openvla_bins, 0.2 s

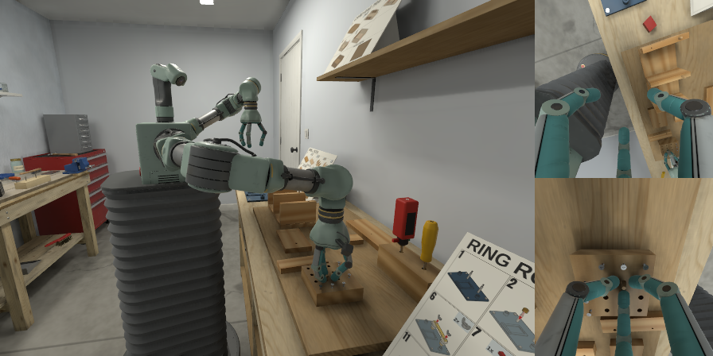R 152 246 657, 0 98 22, -94 -7 32, 16, tips 0 -16 146, 14 8 146, -14 8 147. L -72 -156 1171, 1 97 22, 93 -9 36, 76, tips 0 46 147, 39 -23 147, -40 -23 146. Base. Camera 462, -1 -97 -22

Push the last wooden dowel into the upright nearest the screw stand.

128 128 128 128 128 128 14 128 131 128 125 126 128 133 125 128 128 128 128 128 128 128 135 128 128 128 128 128 128 128 128 128 128 128 128
